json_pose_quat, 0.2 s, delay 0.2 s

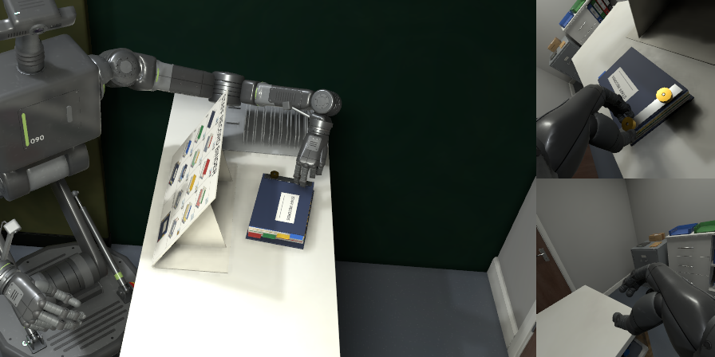R 590 -206 201, 46 71 -53, 89 -35 29, 35, tips 15 22 124, 24 72 125, 7 72 125, -10 40 66, -21 39 60. L 450 554 56, 1 0 -100, -54 84 -1, 16, tips 14 -30 124, 24 -61 126, 6 -62 125, -10 -43 56, -22 -42 51. Base. Camera 1427 -524 1383, -53 51 -68, 63 77 9
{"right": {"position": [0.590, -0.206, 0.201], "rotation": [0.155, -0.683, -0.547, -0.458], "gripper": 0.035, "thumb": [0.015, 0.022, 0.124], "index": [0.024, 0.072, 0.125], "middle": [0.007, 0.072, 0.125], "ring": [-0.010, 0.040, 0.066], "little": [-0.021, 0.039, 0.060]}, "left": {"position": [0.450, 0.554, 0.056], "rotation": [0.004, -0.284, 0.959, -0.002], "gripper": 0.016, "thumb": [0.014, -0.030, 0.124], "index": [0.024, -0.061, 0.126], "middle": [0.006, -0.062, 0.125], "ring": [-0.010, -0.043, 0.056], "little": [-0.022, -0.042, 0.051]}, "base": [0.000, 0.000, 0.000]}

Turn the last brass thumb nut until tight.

{"right": {"position": [0.589, -0.206, 0.201], "rotation": [0.156, -0.683, -0.547, -0.459], "index": [0.023, 0.072, 0.125], "ring": [-0.010, 0.041, 0.065]}, "left": {"rotation": [0.003, -0.357, 0.934, -0.001], "gripper": 0.002, "thumb": [0.015, -0.034, 0.124], "index": [0.024, -0.060, 0.125], "middle": [0.006, -0.060, 0.125], "ring": [-0.010, -0.042, 0.056], "little": [-0.021, -0.042, 0.051]}}
